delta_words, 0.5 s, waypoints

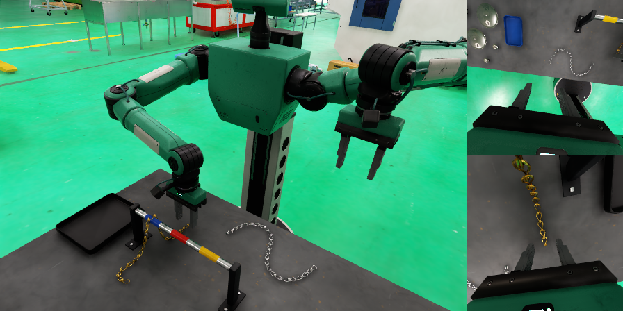R -103 635 699, -2 100 0, -81 -1 58, 46. L 276 336 551, 0 100 0, -80 0 60, 56. Camera 668, 3 51 86, 100 -6 0

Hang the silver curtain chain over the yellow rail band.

R left 11 up 70 away 30 tipaway 0 open 64 L right 42 down 69 away 36 cw 5 close 20
